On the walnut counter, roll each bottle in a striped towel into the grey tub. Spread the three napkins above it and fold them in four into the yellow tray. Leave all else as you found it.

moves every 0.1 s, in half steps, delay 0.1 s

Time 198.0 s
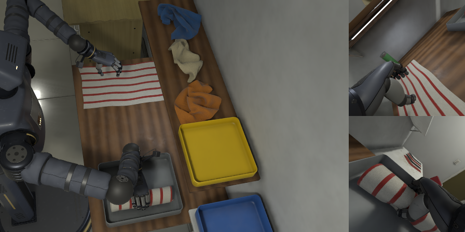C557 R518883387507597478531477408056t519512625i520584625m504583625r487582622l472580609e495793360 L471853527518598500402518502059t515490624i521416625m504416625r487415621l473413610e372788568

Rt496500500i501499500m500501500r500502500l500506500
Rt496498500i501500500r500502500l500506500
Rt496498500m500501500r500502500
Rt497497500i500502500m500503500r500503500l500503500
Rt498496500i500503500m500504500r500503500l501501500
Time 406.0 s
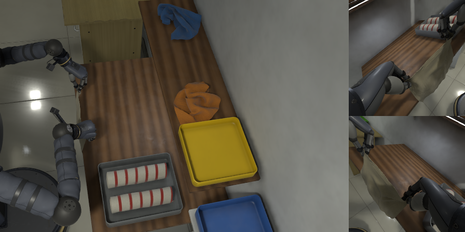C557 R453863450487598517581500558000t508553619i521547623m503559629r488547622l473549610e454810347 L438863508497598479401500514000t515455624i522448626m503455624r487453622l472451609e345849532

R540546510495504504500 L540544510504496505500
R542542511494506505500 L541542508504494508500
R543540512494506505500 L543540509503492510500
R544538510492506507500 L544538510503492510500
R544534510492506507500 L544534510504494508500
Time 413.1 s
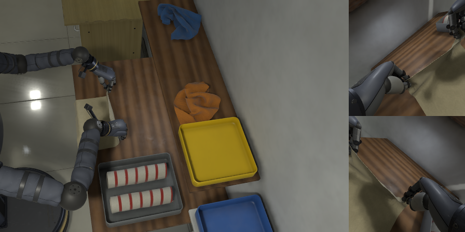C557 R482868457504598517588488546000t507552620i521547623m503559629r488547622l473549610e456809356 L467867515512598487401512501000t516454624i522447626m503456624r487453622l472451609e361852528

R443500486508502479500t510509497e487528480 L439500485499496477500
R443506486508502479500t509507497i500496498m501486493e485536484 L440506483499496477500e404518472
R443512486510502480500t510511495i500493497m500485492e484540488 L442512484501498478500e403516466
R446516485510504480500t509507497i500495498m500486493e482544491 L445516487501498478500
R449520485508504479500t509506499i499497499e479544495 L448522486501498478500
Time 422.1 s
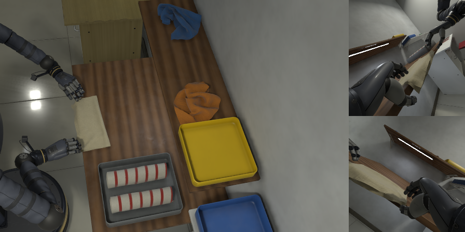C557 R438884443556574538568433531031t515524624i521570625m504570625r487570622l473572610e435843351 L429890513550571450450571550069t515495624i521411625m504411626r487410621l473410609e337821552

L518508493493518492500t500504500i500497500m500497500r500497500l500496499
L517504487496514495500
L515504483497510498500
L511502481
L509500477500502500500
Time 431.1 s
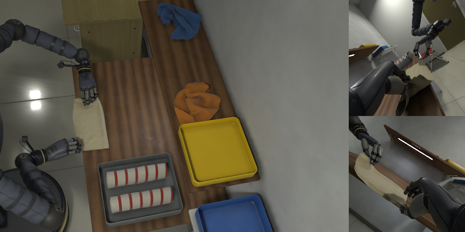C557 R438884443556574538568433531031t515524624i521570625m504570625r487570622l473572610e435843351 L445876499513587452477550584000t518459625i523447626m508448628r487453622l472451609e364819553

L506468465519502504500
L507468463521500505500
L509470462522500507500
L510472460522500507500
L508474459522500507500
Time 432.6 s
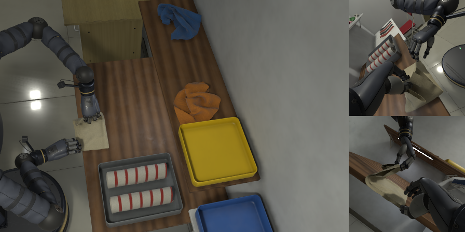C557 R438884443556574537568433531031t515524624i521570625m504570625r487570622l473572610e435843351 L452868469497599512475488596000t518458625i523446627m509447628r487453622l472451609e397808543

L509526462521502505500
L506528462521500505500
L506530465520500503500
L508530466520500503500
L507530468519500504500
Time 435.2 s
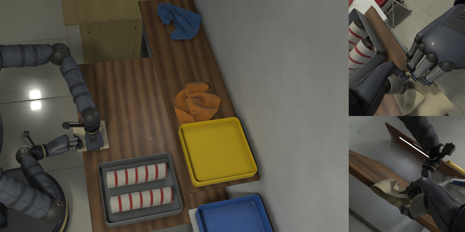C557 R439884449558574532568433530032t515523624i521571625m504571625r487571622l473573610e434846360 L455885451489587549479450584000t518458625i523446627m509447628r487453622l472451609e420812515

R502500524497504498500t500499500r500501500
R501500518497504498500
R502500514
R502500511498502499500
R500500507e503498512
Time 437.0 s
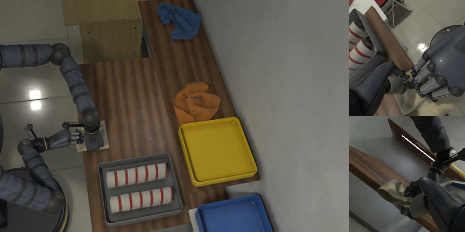C557 R440886455561574527568433530033t515522624i521571625m504571625r487572622l473573610e433848366 L455885451489587549479450584000t518458625i523446627m509447628r487453622l472451609e420812515

R501510498
R501512498
R500512500
R500510500
R500508500
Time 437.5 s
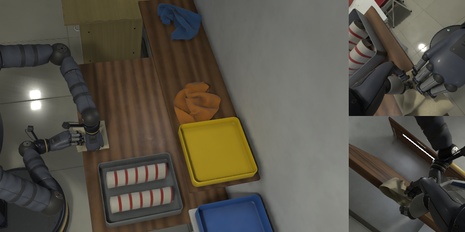C557 R440889455561574527568433530033t515522624i521571625m504571625r487572622l473573610e432849366 L455885451489587549479450584000t518458625i523446627m509447628r487453622l472451609e420812515

R500510500
R500508500
R502506501
R502504501
R500504500
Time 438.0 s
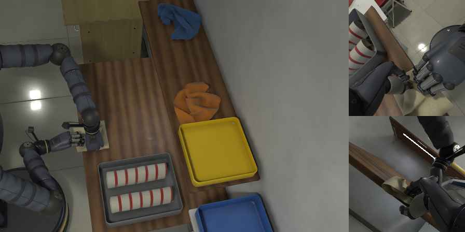C557 R440891455561574527568433530033t515522624i521571625m504571625r487572622l473573610e431850366 L455885451489587549479450584000t518458625i523446627m509447628r487453622l472451609e420812515

Rr500500499
hold
Rm499500500
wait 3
Rr500500501 Lt501466482i496522490m496514492r500499500l500499500
L500500500497500500500t499480491i497514494m496510494r500496500l500497500
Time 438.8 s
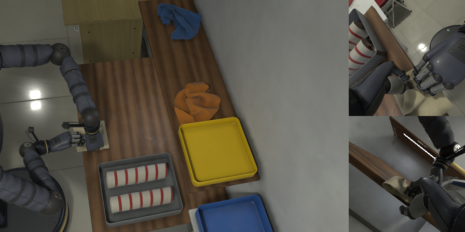C557 R440892455561574527568433530034t515522624i521571625m503572625r487572621l473573610e431850366 L455885451489587549479450584000t518457625i523446627m507447628r487453622l472451609e420812515

R501504498499502502500 L503502500t498502498i498497499m498496497r500490500l499489501
Rm501499501r500499500 L504502501496500499500t497503500i498501499m500497499r500493500l500496499
R500504500i501499500 L509500502496500499500t498511500i500492499m500489499r500492499l500493500
L512500504t498512500i500493498m500491500r500492500l500495499
R502506501m500497500 L516502502497498500500t499508500i500494499m500494500l500493500
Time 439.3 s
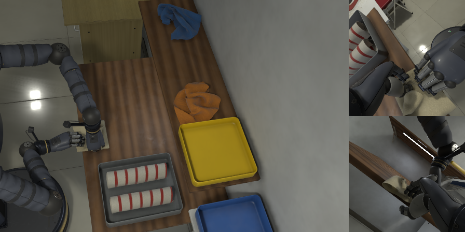C557 R440892455561574526568433530035t515522624i522572626m504573626r487571622l473573610e431850366 L457885451489588546479453586012t515467624i521439625m504439625r487441621l472441609e420813516

Rm500497499 L519502501t500502500i500499500l500495500
L521500505500498500500
Ri499498499 L521500505l500498500
Rm500497499 L519500504500498500500
L520500503500498500500
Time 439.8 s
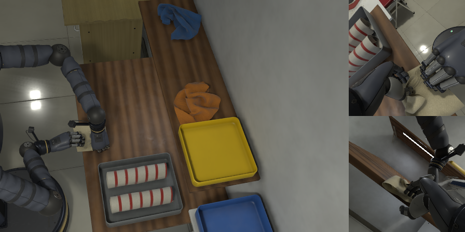C557 R440892455562574527568433529034t515522624i521572625m504572625r487571622l473573610e431850367 L461886452488588545478453585016t515469624i521438625m504437625r487438622l472436609e420813515

R500504500i500498500m500496500 L520500503500498500500
Rm500496500 L520500503500498500500
L522500501500498500500
Rm500496499 L521500498500498500500
L520500497500498500500
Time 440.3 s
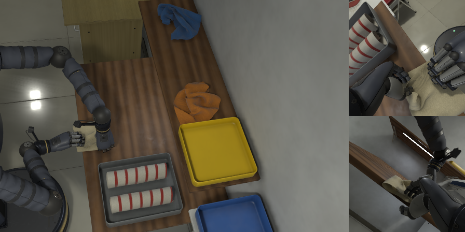C557 R440892455561574527568433530034t515522624i521572625m504572626r487571622l473573610e431850367 L467886452487588545476453585016t515469624i521438625m504438625r487438622l473435609e422813511

L520500497500498500500
Ri500498500m500496499 L521500498501498498500
L518500499501498498500
Rm500495499 L518500499500498500500
L516500499500498500500
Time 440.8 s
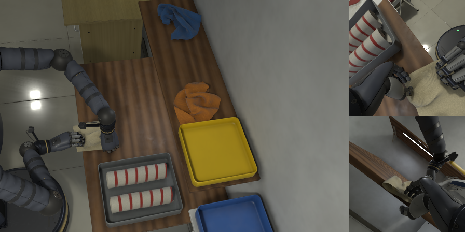C557 R440892455561574527568433530034t515522624i521571625m504572625r487571622l473573610e431850367 L472886452486588545474453584016t515469624i521438625m504438625r487438622l473435609e423813508

L511500498500498500500
L507500498
L503500500
hold
Rm501495499
hold
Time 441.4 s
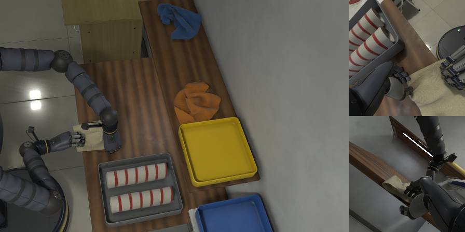C557 R440892455561574527568433530034t515522624i521571625m504572625r487571622l473573610e431850366 L474886452485588545474453584016t515469624i521438625m504438625r487438622l473435609e424813506

hold
L501500498
Rm500495499 L502500497498500499500
L504500495
L504500495496500499500t500499500r500502500l500502500
L504498491494500498500m500501500r500500499l500501500
L506496489494500498500r500499500
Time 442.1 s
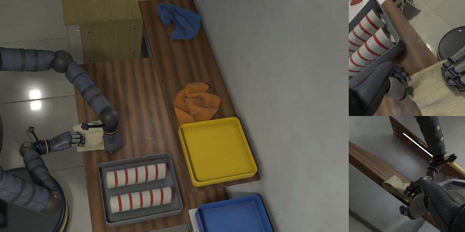C557 R440892455561574527568433530034t515522624i521571625m504572625r487571622l473573610e431850366 L474885450486589543473455585015t515468624i521438625m504438625r487439622l473436609e424813506

L507496488494500498500r500499500l500499500
Ri499498500 L508498486494498498500t500499500r500502500l500501500
L508496486494498498500t499500500r500501500l500499500
L506494485492500497500t499500500l499500500
Ri500498500 L506494485492500497500r500499500l500499500
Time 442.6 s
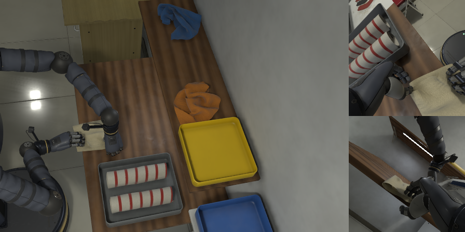C557 R440892455561574527568433530034t515522624i520571626m504572625r487571622l473573610e431850366 L476884447488592538472460587014t515467624i521438625m504439625r487439621l473436609e424814505

Rm500494499 L505492486492500497500
L505488486490500497500
L506482489488498496500t500501500m500499500r500499500
L506476495488496496500
L507468500488496496500t500502500i500499500m500499500r500498500l500499500
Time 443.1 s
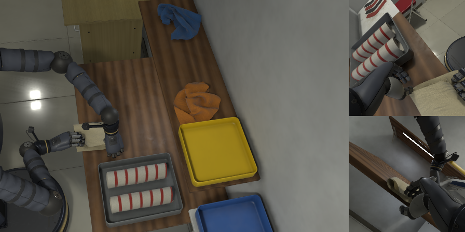C557 R440892455562574527568433530034t515522624i521571626m504571626r487571622l473573610e431850367 L478881443490595529470469590015t515469625i521438625m504438625r487438621l473436609e423814508

Rm500495498 L509460504486494495500m500499500r500499500
L507452510486492495500i500498500m500498500r500498500l500498500
Ri501499499 L506450519486490495500
L504454528486488495500t500501500i500498500m500498500r500498500l500498500e480482547
L498460543488484493500
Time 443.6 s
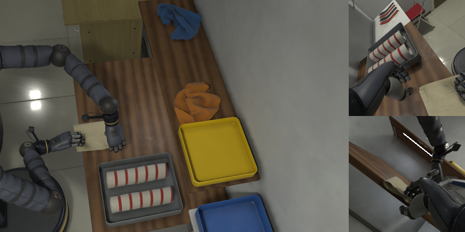C557 R440892455561574527568433530033t515522624i521571625m504571625r487571622l473573610e431850367 L480871444493598518463481591019t515470625i521436625m504436625r487435621l473434609e421812514

L493464557488482493500t500502500i500498500m500498500r500499500l500498500
L487472575489478494500m500499500r500499500
Rm500495499 L485476588489476494500t500502500i500498500m500499500r500498500l500498500
L483478594490476493500i500499500m500499500
Ri499499501m500495500 L482480596492476494500t500502500i500499500m500498500r500498500
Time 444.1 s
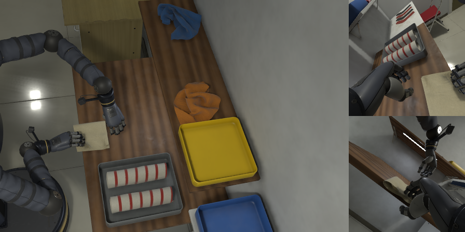C557 R440892455561574527568433530034t515522624i522571625m504571625r487571622l473573610e431850366 L477861463498600505445494583024t515472624i521433625m504434625r487433621l473431609e405809536

L480480597492474494500i500499500r500499500
L482480596492474494500t500502500i500498500m500498500r500499500l500498500
L483480594492474494500m500499500
L483482590492476494500m500499500r500499500e428482544
L485486578494480495500e437482535
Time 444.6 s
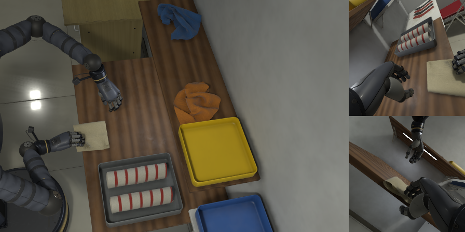C557 R440892455562574527568433530034t515522624i521571626m504571626r487571622l473573610e431850366 L473856486503600499428503570028t514475624i521432625m504431625r487431621l473429609e389807549

Ri500499499m500496499 L488488563495484496500e452486524
L494492542497490498500t501501500
L498494526497494498500
L499498512
Ri501499500m501496499
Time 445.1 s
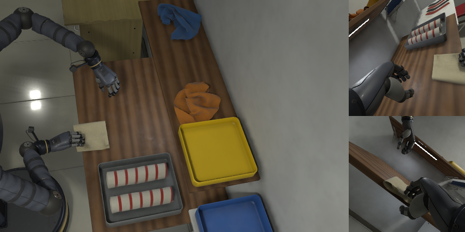C557 R440892455562574527568433530034t515522624i521571625m504571625r487571622l473573610e431850367 L470853501508600494420510559029t515475624i521431625m504431625r487431621l473429609e377804555

hold
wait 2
Rt500499500r500501500l500502500
R502504501t500497500i500502500m500499499r500504500l500504500
R504504501i499503500m500500499
R508502503t500496500i499504500m500502499r500503500l500503500e508492503
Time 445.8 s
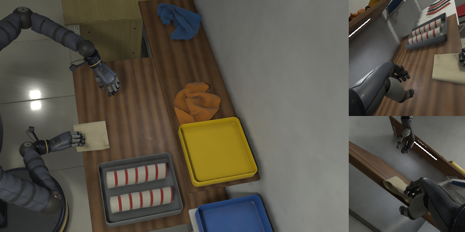C557 R440892455561574526568433530036t515521624i522572625m504572625r487574622l473576610e431850366 L470853501508600494420509559029t515476624i521431625m504431625r487431621l473429609e377804555

R510500503t500496500i499505500m500504500r500503500l500503500
R510500503i500504500m500505500r500503500l500503500
R509498502t501497500i500503500m500505501r500503500l500503500
R509496502
R512496504500498500500
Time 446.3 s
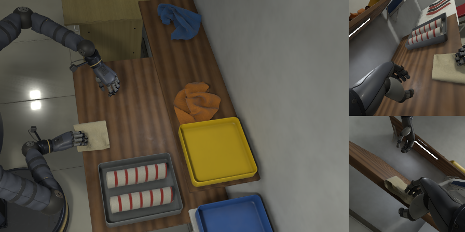C557 R443892456561575526569434530048t515516624i521579625m504578625r487579622l473581610e432849367 L470853501508600494420509559029t515476624i521431625m504431625r487431621l473429609e377803555

R514498505i500499500l500500499
R515498503
R515496503t500502500i500497500m500498500r500498500l500498500
R510492503t500506500i500498500m500499500r500494500l500495500
R503490500t500503500i500497500m500497500r500496500
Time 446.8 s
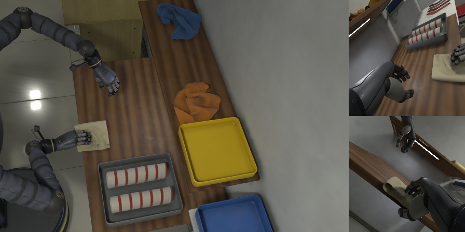C557 R446891457561575527568434530044t515517624i521576625m504577625r487576622l473579609e434847366 L470853501508600494420509559029t515476624i521431625m504431625r487431621l473429609e377803555

R498490499t500506499i500497500r500495500l499495500
R497490498t501517496i500490498m500495499r500496500l499496500
R497488498t502530491i500484496m500492498r500496500l500496500
R497488498t502523493i500487497m500492498r500497500l500497500
R501486498t500514497i500495500m500495500r500496500l500496500
